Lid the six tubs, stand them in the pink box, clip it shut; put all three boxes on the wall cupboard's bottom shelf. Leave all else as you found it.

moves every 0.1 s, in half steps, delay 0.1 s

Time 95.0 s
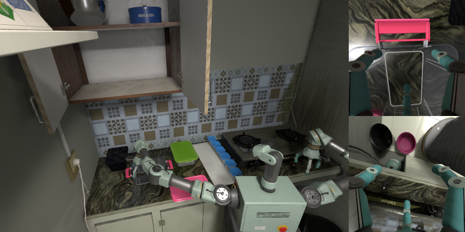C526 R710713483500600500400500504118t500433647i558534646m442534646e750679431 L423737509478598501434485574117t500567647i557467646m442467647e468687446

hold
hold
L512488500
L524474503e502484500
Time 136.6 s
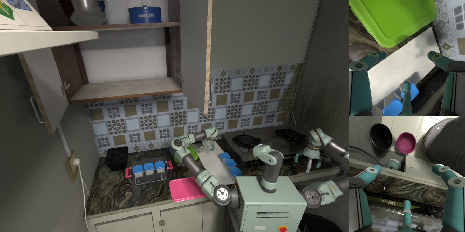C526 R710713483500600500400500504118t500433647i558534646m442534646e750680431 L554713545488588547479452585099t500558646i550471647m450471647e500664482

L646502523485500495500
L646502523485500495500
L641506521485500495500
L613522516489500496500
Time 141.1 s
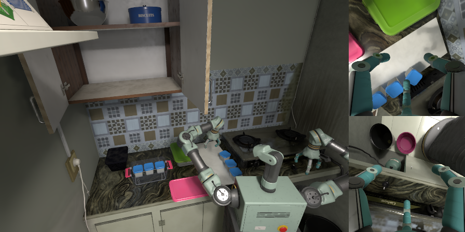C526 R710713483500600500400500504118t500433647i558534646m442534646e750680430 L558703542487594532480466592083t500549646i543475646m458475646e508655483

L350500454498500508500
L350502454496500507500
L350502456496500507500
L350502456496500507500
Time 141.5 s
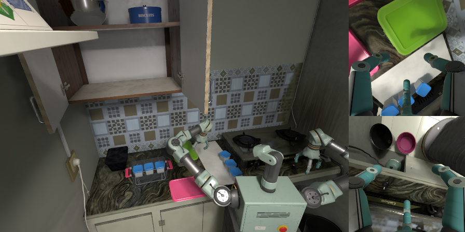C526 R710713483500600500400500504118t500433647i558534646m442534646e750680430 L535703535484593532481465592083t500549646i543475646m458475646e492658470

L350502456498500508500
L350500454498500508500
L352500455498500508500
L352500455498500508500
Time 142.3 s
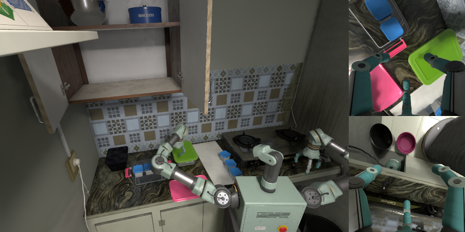C526 R710713483500600500400500504118t500433647i558534646m442534646e750680431 L490704522477593530484466593083t500549646i543475646m458475646e472670445

L352502455498500508500
L352502455498500508500
L352500455498498508500
L352500455498498508500
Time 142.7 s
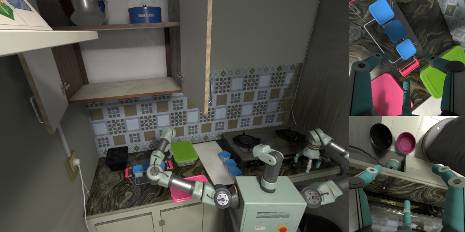C526 R710713483500600500400500504118t500433647i558534646m442534646e750679431 L467704515474592529485466593083t500549646i543475646m458475646e466679436

L352500455498500508500
L354502455496500507500e491538482
L373512461496500507500
L398520468
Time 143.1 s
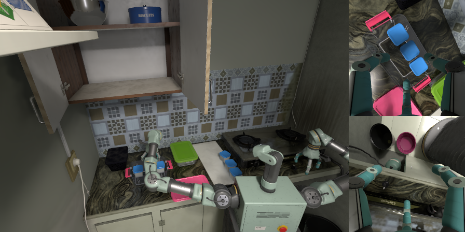C526 R710713483500600500400500504118t500433647i558534646m442534646e750679431 L444705509471591529486466593083t500549646i543475646m458475646e464686431

L427524476499500506500
L452518483
L474510489
hold
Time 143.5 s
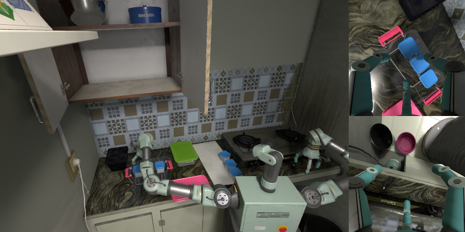C526 R710713483500600500400500504118t500433647i558534646m442534646e750679431 L430709504469591528487467593083t500549646i543475646m458475646e463690429

hold
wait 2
L501496496
L508496500t500504500i504498500m496498500
L543496508500500498500t500508500i507496500m493496500
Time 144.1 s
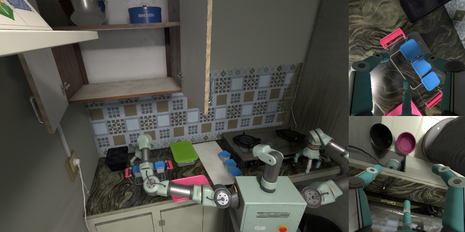C526 R710713483500600500400500504118t500433647i558534646m442534646e750679431 L429709504468591528487467593083t500550646i543475646m458475646e463690429

L584498520501500496500
L620498532501500494500
L637500537501500494500m498499500
L643500538501500494500
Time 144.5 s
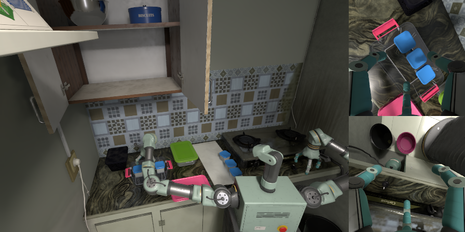C526 R710713483500600500400500504118t500433647i558534646m442534646e750679431 L440709508470591528486467593098t500557646i549472646m451471647e464690430

L646502537502500492500
L646502537502500492500e513458535
L644502536502500492500e517458546
L644500536502500492500e521454551
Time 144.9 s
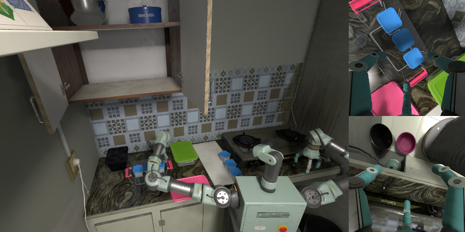C526 R710713483500600500400500504118t500433647i558534646m442534646e750679431 L462710514473592529485467593098t500557646i549472646m451471647e465686434

L644500536502500492500e525456560
L644500536502500492500
L643502538502500492500
L643502538502500492500
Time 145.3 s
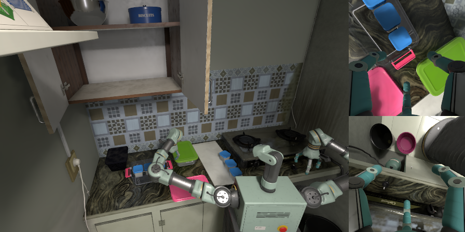C526 R710713483500600500400500504118t500433647i558534646m442534646e750679431 L484710520476592529484466593098t500557646i549472646m451471647e468679442

L643502538502500492500
L643500538504500493500
L644502536502500492500
L644502536502500492500
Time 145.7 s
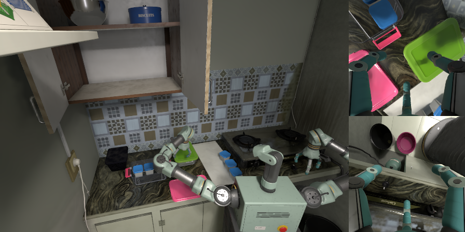C526 R710713483500600500400500504118t500433647i558534646m442534646e750679431 L506711527479593530482466592098t500557646i549472646m451471647e474673454

L644502536502500492500
L643502538502500492500
L643500538504500493500
L643500538502502492500
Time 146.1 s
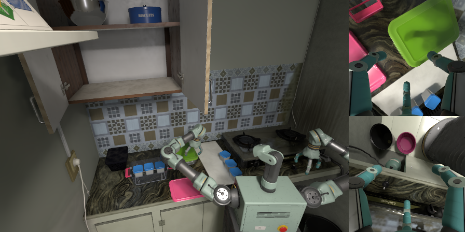C526 R710713483500600500400500504118t500433647i558534646m442534646e750679431 L528711533482593531481466592098t500557646i549472646m451471647e484669468

L644502536502502492500
L641502538502500492500
L641502538
L641500538504500493500
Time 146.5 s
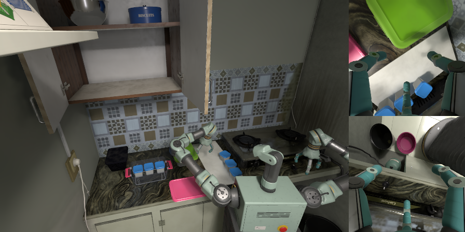C526 R710713483500600500400500504118t500433647i558534646m442534646e750679431 L549712539485594531480466592098t500557646i549472646m451471647e498667481

L643500538
L642502536504500493500
L640502536502500492500
L630502534502500492500
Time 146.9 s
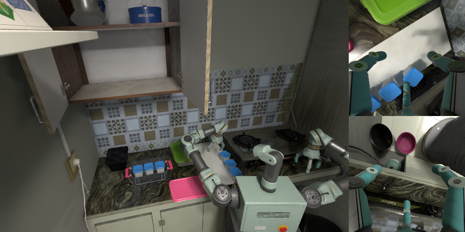C526 R710713483500600500400500504118t500433647i558534646m442534646e750679430 L571712546488594532479466592098t500557646i549472646m451471647e514666492

L614502531
L589500524503500494500
L564498515
L537498507
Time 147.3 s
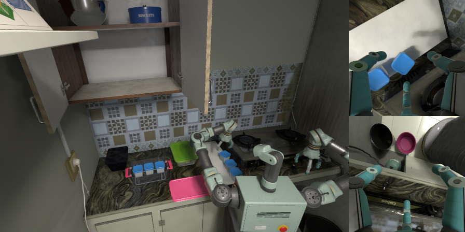C526 R711713483500600500400500504118t500433647i558534646m442534646e750679430 L589713551491594533478466591098t500557646i549472646m451471647e531666499

hold
hold
hold
hold
L499516506500486500500
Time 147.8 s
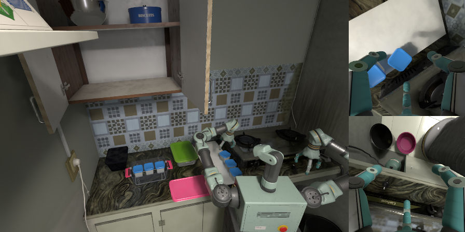C526 R710713483500600500400500504118t500433647i558534646m442534646e750679431 L592713552491594533477466591098t500557646i549472646m451471647e535667500

L501534515500470500500
L502550523500456500500
L503560527500452500500
L500574520500460500500
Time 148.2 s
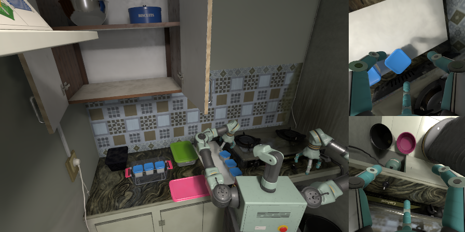C526 R710713483500600500400500504118t500433647i558534646m442534646e750679430 L593718554487594532464466587098t500557646i549472646m451471647e538669502

L499584514500472500500t500495500i496502500m504502500
L497578506t500494500i495503500m504503500
L498558502m504503500
L498534498i496503500m504503500
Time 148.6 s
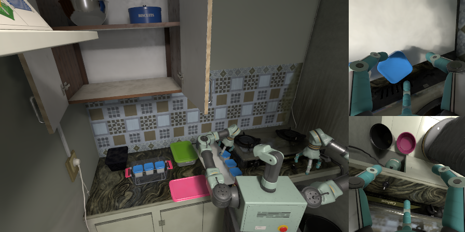C526 R710713483500600500400500504118t500433647i558534646m442534646e750679430 L593731557482594529452466581089t500552646i545474646m454474647e542677505

L500516498t500498500i497502500
Lt500495500i493504500m507504500
Lt500481497i476513495m523513495
Lt500470493i462521487m537521487
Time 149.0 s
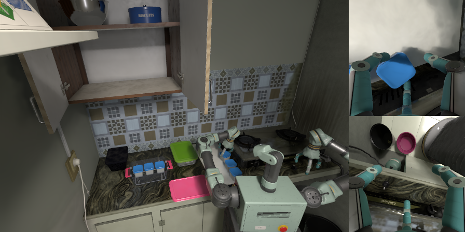C526 R710713483500600500400500504118t500433647i558534646m442534646e750679430 L593733557482594529451466580082t500548646i543477646m457476647e542678505

L498494500t500505500i500497500m501497500
L498480500t500516503i501491501m500491501
L498460500i502487501m500488501
L498422498i500493500m501493500
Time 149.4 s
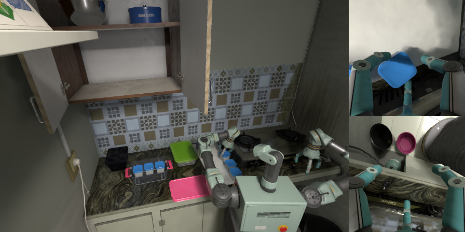C526 R710713483500600500400500504118t500433647i558534646m442534646e750679430 L593732557482594529451466580081t500546646i544477647m456477647e542678505

L498388498i499496500
L495364495i498498500
L485360493m502500500
L462380484500502500500i498501500m502501500
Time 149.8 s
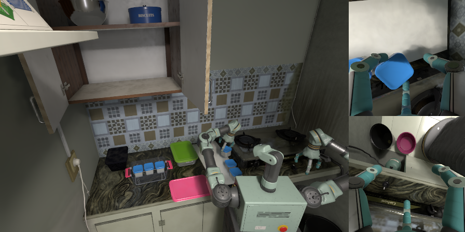C526 R710713483500600500400500504118t500433647i558534646m442534646e750679430 L593717557482594529451466580086t500549647i544472647m456472647e543670503

L435408477500504502500i497502500m502502500
L400442468499506504500i497503500m503502500
L376470459497506506500i497503500m503503500
L358488454497506506500i497503500
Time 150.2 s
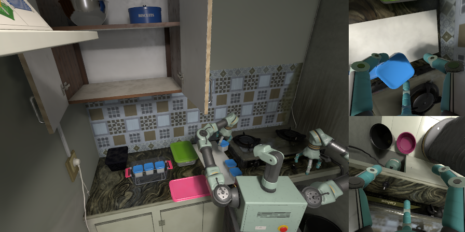C526 R711713483500600500400500504118t500433647i558534646m442534646e750679431 L583703554481594529454465581085t500549647i544473647m456473647e538659498

L351498450497508506500m504503500
L349500450497508506500i496502500
L349500450496508507500i496502500
L349500450496508507500
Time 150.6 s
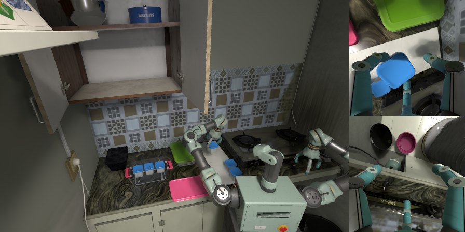C526 R710713483500600500400500504118t500433647i558534646m442534646e750679430 L561703547480594529458465584084t500549647i544475647m457475647e518658491

L349500450496508507500i496502500m504501500
L349500450496508507500
L349502450497508506500i495501500
L348502452497508506500m505501500
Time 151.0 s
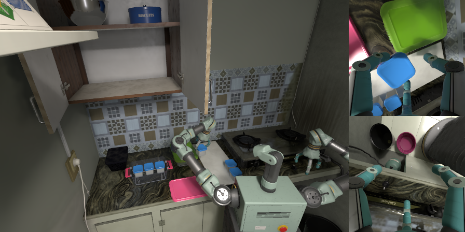C526 R710713483500600500400500504118t500433647i558534646m442534646e750680430 L539703539478593528463465586083t500549647i543476647m457476647e500659479

L350502452497508506500i495500499
L351502450496508507500
L351502450496508507500
L351500450498506508500
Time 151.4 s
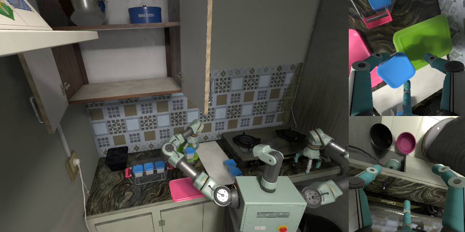C526 R710713483500600500400500504118t500433647i558534646m442534646e750680430 L516703532476593528468465588083t500549647i543476646m457476647e486663466

L351500450498506508500i495500500m506501499
L351500450498508508500
L351502450496508507500
L351502450496508507500i494501500
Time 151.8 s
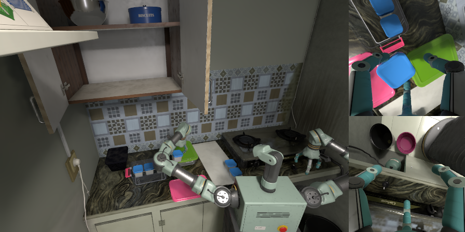C526 R710713483500600500400500504118t500433647i558534646m442534646e750679431 L493704525474592528473465589083t500549647i543475647m457476646e475668452

L351502450496508507500
L351500450496508507500
L351500450496508507500
L351500450496508507500i493501500
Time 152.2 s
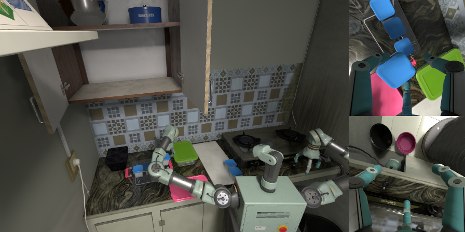C526 R710713483500600500400500504118t500433647i558534646m442534646e750679431 L470704518472592528478466591083t500549647i543475647m457476646e468676440

L351500450496508507500
L351502450498508508500i493501499m506500500
L355504451498508508500
L374512457
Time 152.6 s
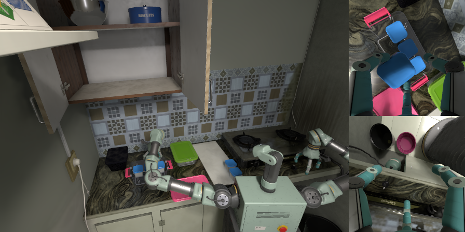C526 R710713483500600500400500504118t500433647i558534646m442534646e750679431 L447705510471591528483466593083t500549647i543476647m457475646e465683433

L399518464497504506500m507501500
L428520474
L451518480497502504500
L472510488499502504500m508501500
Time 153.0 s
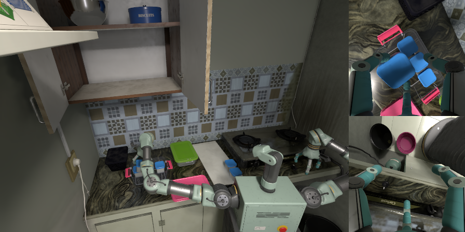C526 R710713483500600500400500504118t500433647i558534646m442534646e750679431 L432708505469591527485467593083t500549647i543476646m456475647e464688429

Lm508501499
hold
Li493500500m508502499
hold
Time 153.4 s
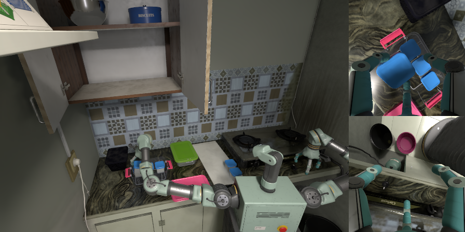C526 R710713483500600500400500504118t500433647i558534646m442534646e750679431 L429709504468591527487467593083t500549647i543475646m457475647e463690429

hold
Li492501500
hold
L507496497
Li492502499
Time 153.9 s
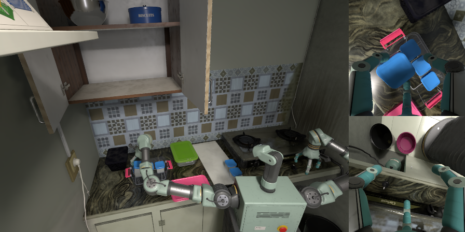C526 R710713483500600500400500504118t500433647i558534646m442534646e750679431 L429709504468591527487467593083t500549647i543475647m457475647e463690429

Lm508501499
hold
Li492502499
hold
hold
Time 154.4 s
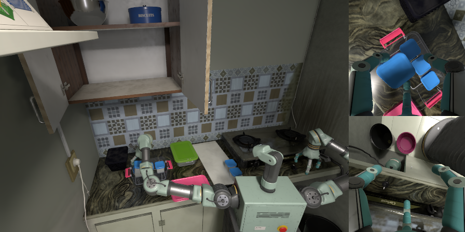C526 R710713483500600500400500504118t500433647i558534646m442534646e750679431 L430709504468591527487467593083t500549647i543475647m457475646e463690429

L499518496502500498500
L497542493505500495500i491502500
L494564491507500493500m509502500
L494570491507502493500
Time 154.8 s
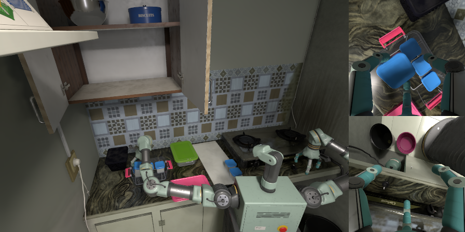C526 R710713483500600500400500504118t500433647i558534646m442534646e750679431 L429712504469591529486466593083t500549647i543476647m457475646e463691428

L493562496i491501499
L493550503504500499500
L494540511
L494536511
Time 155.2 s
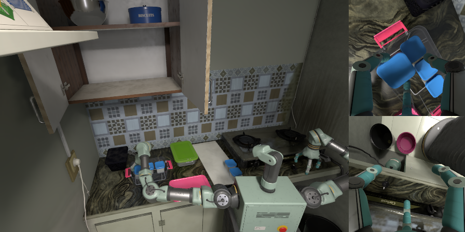C526 R710713483500600500400500504118t500433647i558534646m442534646e750679431 L428722504471591531486464592082t500549647i543476647m457475647e463698425

L495530503
L497524493
L500522490m510502499
L500524492
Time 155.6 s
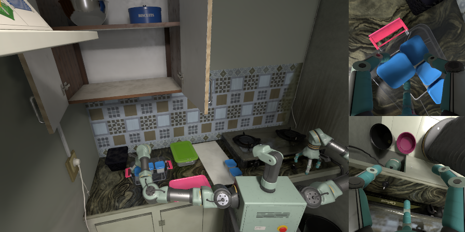C526 R710713483500600500400500504118t500433647i558534646m442534646e750679431 L427727505471590532486463592082t500549647i543476647m457475647e463700424

L499526494
L501526496t500504500i495499499m506499499
L501520496t500507500i498497500m503498500
Lt500506500i499497500m502497500
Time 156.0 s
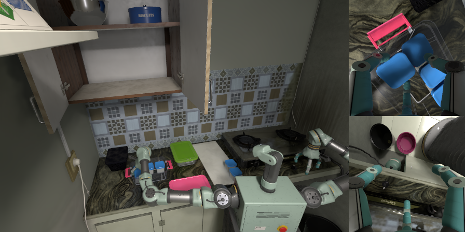C526 R710713483500600500400500504118t500433647i558534646m442534646e750679431 L427732504471590532486463592085t500551647i543475647m457475647e462703423

Li499497500m501498500
L500498498i500498500m501498500
Lm500498500
Li501499500m499498500
Lm498498500
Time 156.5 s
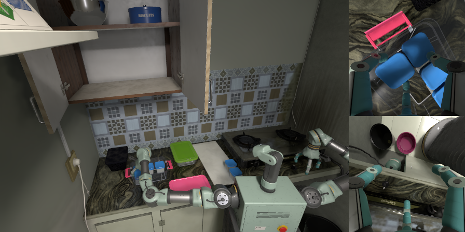C526 R710713483500600500400500504118t500433647i558534646m442534646e750679431 L427733504471590532486463592091t500555647i545472647m456473647e462703422

Li502500500
Li503500500m497500500
hold
Li503500500
